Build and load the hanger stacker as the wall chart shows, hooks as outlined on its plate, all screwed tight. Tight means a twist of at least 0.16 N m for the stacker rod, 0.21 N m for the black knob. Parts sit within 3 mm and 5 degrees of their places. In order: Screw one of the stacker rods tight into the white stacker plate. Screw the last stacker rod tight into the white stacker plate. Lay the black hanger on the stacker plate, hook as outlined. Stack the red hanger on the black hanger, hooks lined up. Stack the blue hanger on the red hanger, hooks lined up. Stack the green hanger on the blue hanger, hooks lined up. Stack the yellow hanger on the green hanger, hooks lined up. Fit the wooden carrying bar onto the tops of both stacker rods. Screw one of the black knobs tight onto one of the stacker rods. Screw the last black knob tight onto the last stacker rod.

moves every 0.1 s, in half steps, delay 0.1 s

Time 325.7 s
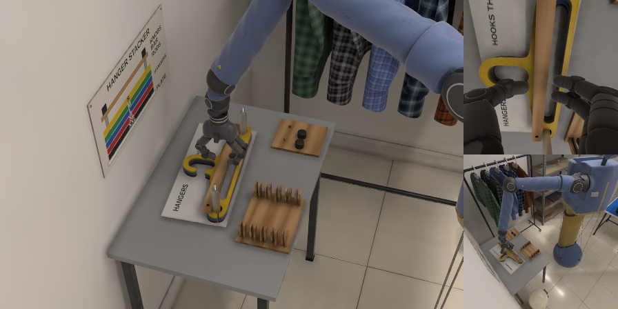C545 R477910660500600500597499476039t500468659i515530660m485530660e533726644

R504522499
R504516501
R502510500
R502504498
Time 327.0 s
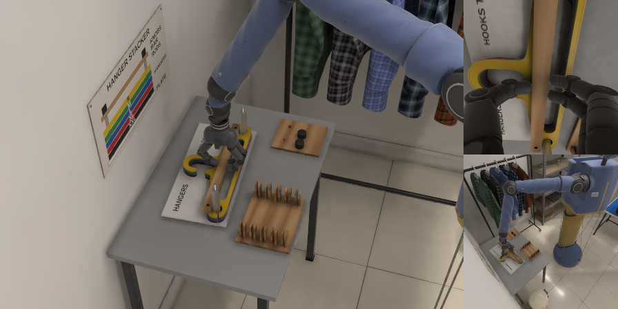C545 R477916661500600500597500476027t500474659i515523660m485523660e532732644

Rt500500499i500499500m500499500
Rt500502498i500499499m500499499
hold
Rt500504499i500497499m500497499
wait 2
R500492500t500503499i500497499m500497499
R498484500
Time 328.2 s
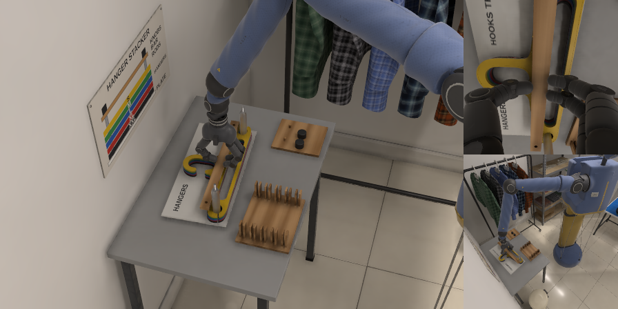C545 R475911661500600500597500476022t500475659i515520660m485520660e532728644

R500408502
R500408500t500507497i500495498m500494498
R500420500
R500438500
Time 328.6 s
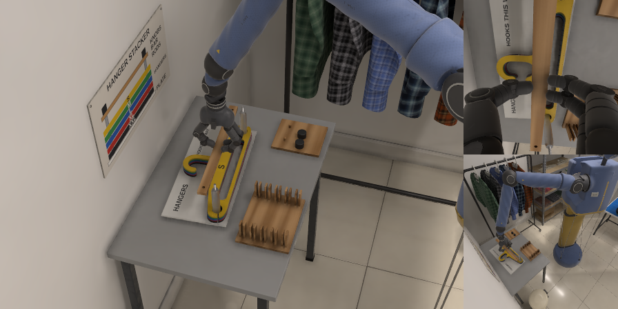C545 R475892661500600500597500476022t500475659i515520660m485520660e534711642

R502466500
R502484500
R504496501
hold
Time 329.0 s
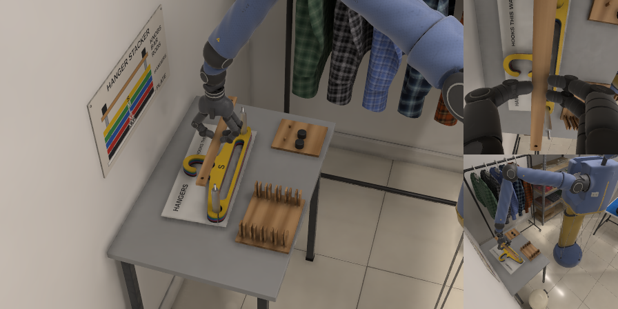C545 R474884661500600500597500476022t500476659i515520660m485520660e536704642

hold
hold
R517496494
R532496491
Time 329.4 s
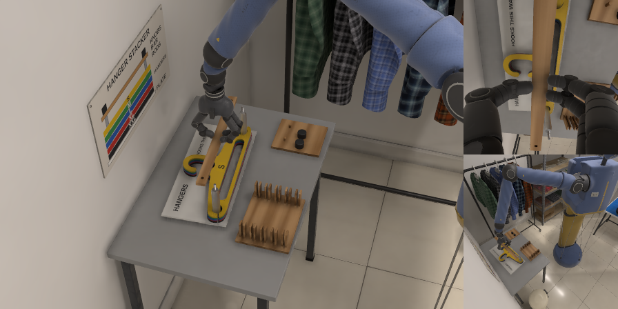C545 R475884661500600500597500476022t500476659i515520660m485520660e536704641

R540496490
R538496491
R529500494
R521504495
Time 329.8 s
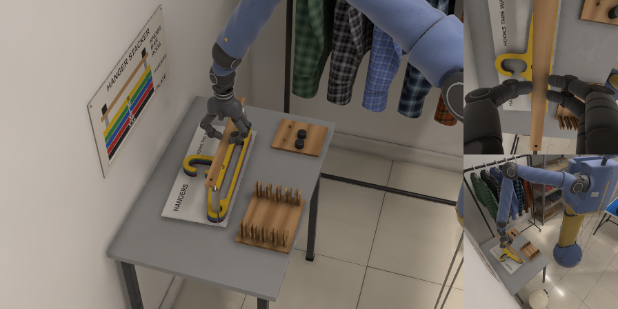C545 R482884659500600500597500476022t500476659i515520660m485520660e537701641

R512504498
hold
hold
hold
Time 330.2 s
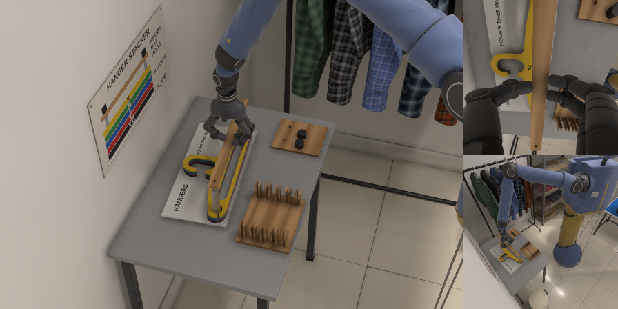C545 R484886659500600500597500476022t500476659i515520660m485520660e537701641

hold
R502500498
R502506498
R502510500
R504508501
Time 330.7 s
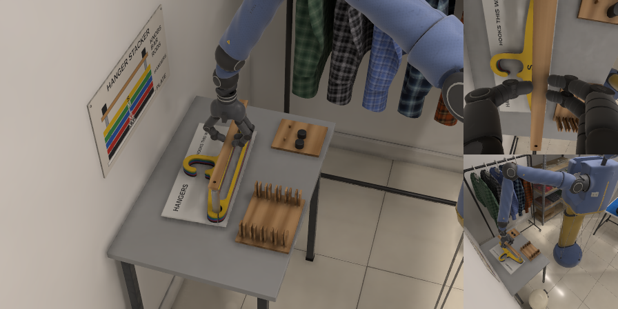C545 R484887659500600500597499476022t500476659i515520660m485520660e537702642

R504508501
R504506499500498502500
R502506498
R502506500
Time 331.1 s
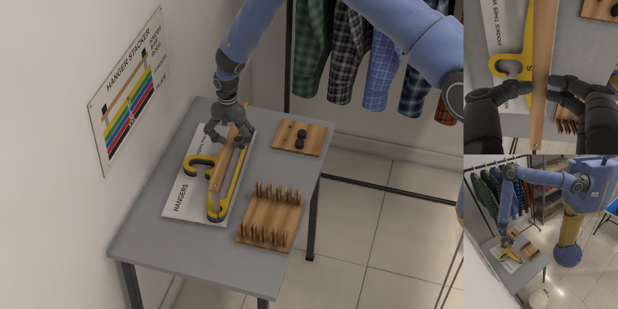C545 R484889659500600500597500477022t500476659i515520660m485520661e536704642

R502508500
R504510499
R504510499
R502508500
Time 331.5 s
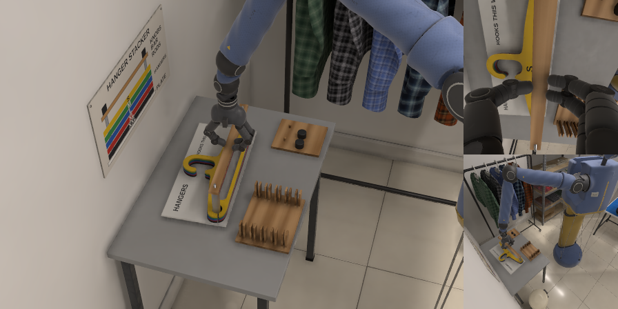C545 R484892659500600500597500476022t500476659i515520660m485520660e536706642

R504496501
hold
R502496500
hold
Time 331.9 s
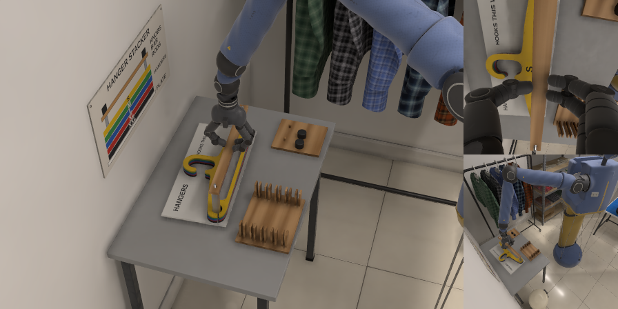C545 R484892659500600499597500477022t500476659i515520660m485520660e536707642

hold
R502496498
hold
Rt500499505i500500502m500500502
Rt500480516i500526518m500525518
Rt500451520i500554520m500554520
Rt500442512i500563512m500564512
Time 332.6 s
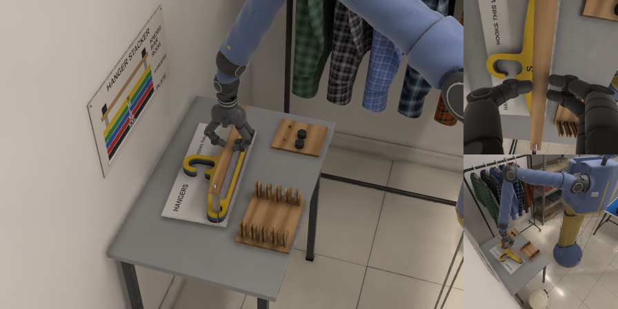C545 R484892659500600500597500477033t500471666i515526667m485526667e536706642

Ri500543500m500544500
Rt500478497
Rt500490497i500507498m500506498
hold
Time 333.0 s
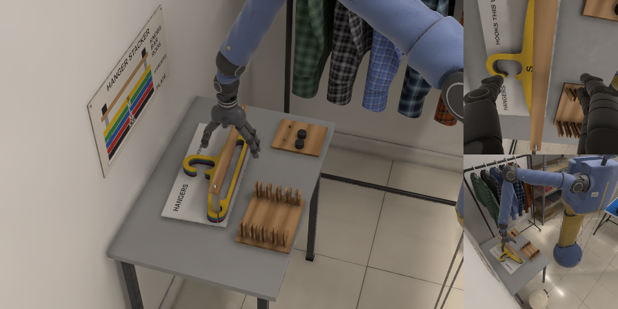C545 R484892659500600499597500477152t500413679i515587679m485588679e536707642

R504492501t500502499i500496500m500497500
R506468501t500511500i500488500m500489500
R515442506503500505500t500511500i500489500
R551444522514496514500t500510499i500490499m500491499
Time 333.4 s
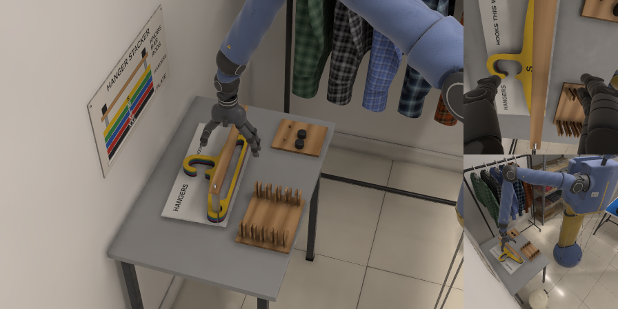C545 R484890659500600500597500477148t500414677i515584679m485584679e536704642

R591464542523492522500t500508499i500489499m500490499
R609484555523492522500t500506500i500489500m500490500
R610498563520494517500t500506500i500488500m500489500
R607510568513496510500t500507500i500488500m500489500
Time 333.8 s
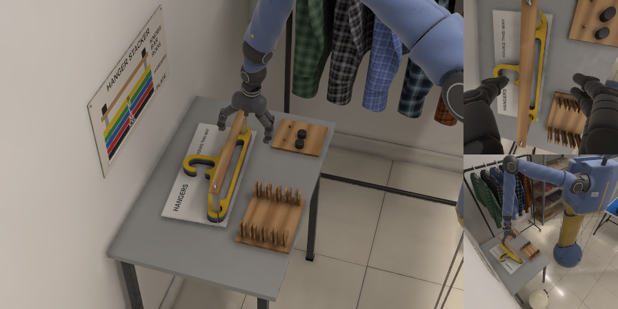C545 R499882667487598513597516482122t500426677i515569678m485571678e540691640

R602518574508500503500t500507500i500488500m500489500
R596526575503502496500t500508500i500488500m500489500
R597534571495502491500t500508500i500488500m500489500
R597542567490498486500t500509500i500488500m500488500
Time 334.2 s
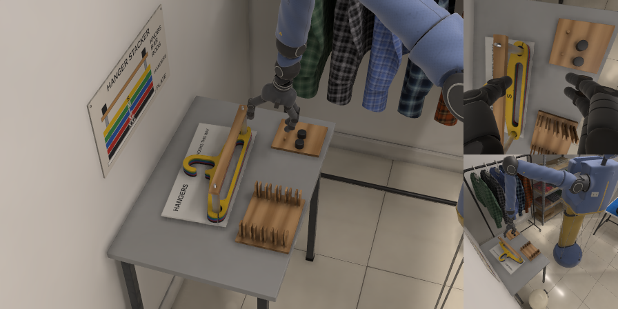C545 R520886683483597519597520484099t500434677i515555678m485557678e540694641

R596546563485496482500t500509500i500488500m500488500
R582548550481496481500t500509500i500488500m500488500
R565548538478496485500t500509500i500495500m500488500
R541544522485496490500t500511500i500495500m500495500
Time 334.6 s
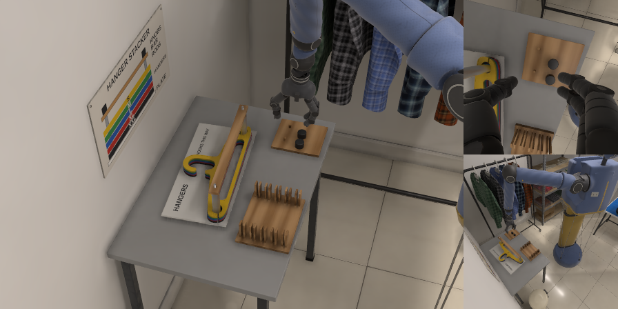C545 R539896696495600508599506485074t500445677i515540678m485543678e538709645

R521538509493498495500t500512500m500495500
R508522501498500498500t500512500i500497500
Rt500503499i500496499m500495499
Rt500510498i500490498m500490498
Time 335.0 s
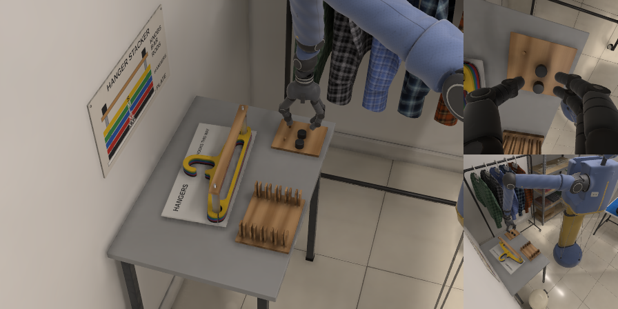C545 R545905699500600500599500486054t500459677i515536678m485536678e537720647

Rt500504499i500498499m500498499
Rt500511498i500495499m500495499
Rt500499501i500505501m500505501
hold
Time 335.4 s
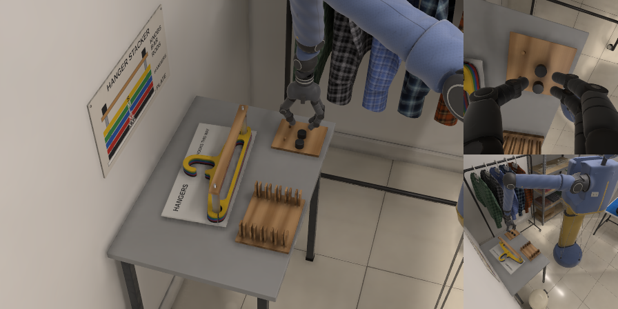C545 R545905699500600500599500486041t500467675i515530677m485530677e537720647

hold
R500498498
R501498496t500499500
hold
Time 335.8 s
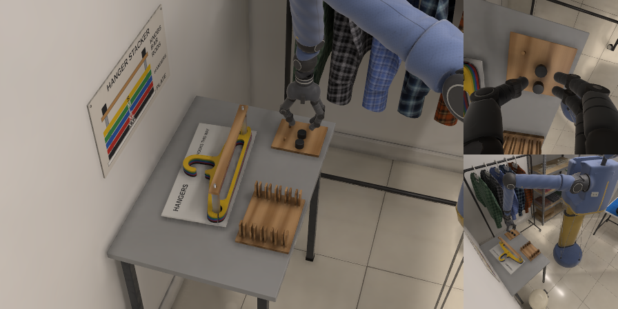C545 R545905699500600500599500486047t500465676i515534678m485534678e537720647

hold
hold
R501518506
R501538510
